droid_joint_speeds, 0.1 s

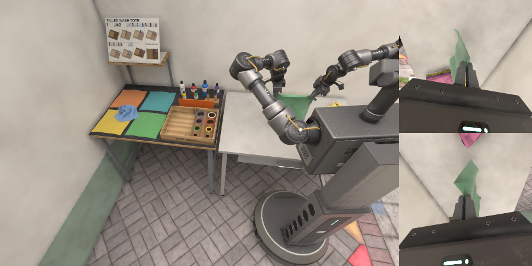R joints 119 12 -99 116 -69 8 118, 473 -31 1077, 24 17 -96, -96 21 -20, 4. L joints 123 35 -110 115 -62 16 73, 513 177 1077, 17 -24 -96, 96 -16 21, 4. Torso joints 724. Base. Camera -486 644 1855, 67 3 -74, -2 -100 -6

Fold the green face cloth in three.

[-0.07, 0.02, -0.07, -0.20, 0.01, -0.01, -0.23, 0.98, -0.09, -0.11, -0.02, -0.26, 0.01, 0.01, -0.15, 0.97, 0.000, 0.000, 0.000, 0.00]
